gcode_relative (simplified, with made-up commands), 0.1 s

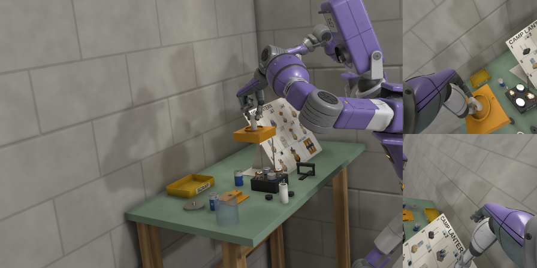R 321 -382 391, 34 0 -94, 94 0 34, 96, tips 15 -12 123, 21 106 124, 4 106 125, -13 107 122. L 495 34 314, 0 -1 -100, -82 57 -1, 6, tips 16 -31 124, 17 -60 125, 7 -45 63, -11 -43 56. Base. Camera 593 1596 643, 5 -97 -23, -99 -3 -11

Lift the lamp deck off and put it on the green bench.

T2 G91 G1 X4.4 Y12.2 Z-18.3 A0.0 B0.0 C0.0 S0.0
